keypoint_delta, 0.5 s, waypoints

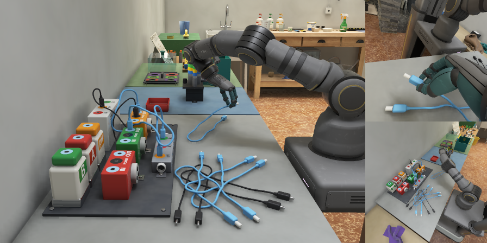R 166 339 1160, 27 94 21, 60 1 -80, 8, tips 12 29 104, 18 51 106, 3 49 105. Base. Camera 415, 0 33 94, 100 0 0

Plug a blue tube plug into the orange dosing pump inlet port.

R471386459410504485388512492t502516495i499488496m501494498
